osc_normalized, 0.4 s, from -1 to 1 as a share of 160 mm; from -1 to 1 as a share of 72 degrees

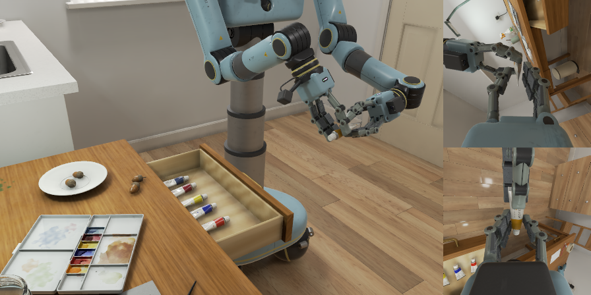R 570 -140 217, 53 25 -81, 82 8 56, 23. L 565 -100 223, 10 -99 -14, 45 17 -88, 24. Camera 1124 -780 589, -76 46 -45, 52 86 0

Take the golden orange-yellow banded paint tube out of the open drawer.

[0.000, 0.000, 0.000, 0.000, 0.000, 0.000, 0.63, 0.003, -0.015, -0.006, -0.002, -0.003, 0.000, 0.54]
